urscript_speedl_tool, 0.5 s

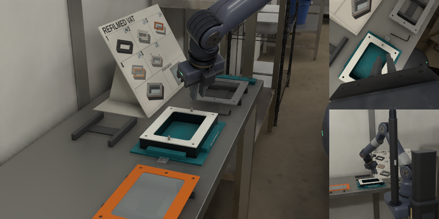R 84 406 1025, -3 88 47, 89 -20 42, 16. Base. Camera 1382, 0 40 91, 100 1 0

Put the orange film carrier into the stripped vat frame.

speedl(in_tool([-0.194, -0.124, -0.113, 0.00, 0.91, -1.50]), a=5)
rq_move(218)
set_base([0.000, 0.000, 0.000])
